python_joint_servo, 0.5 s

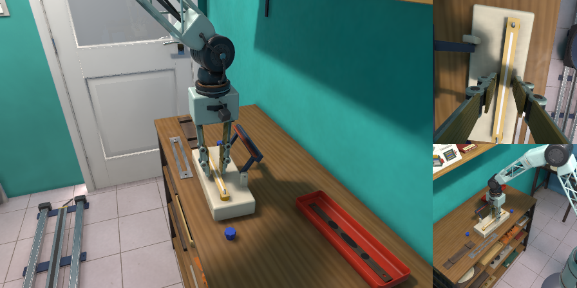R joints -10 32 105 0 43 -77, 754 130 86, 0 0 -100, -100 6 0, 35. Torso joints 25. Camera 540 -580 613, 25 82 -52, 95 -31 -2
arm.servo_j([-0.177, 0.562, 1.833, 0.003, 0.749, -1.340])
arm.gripper.move(0.035)
torso.move(0.025)

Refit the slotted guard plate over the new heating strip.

arm.servo_j([-0.256, 0.530, 1.832, 0.002, 0.781, -1.261])
arm.gripper.move(0.050)
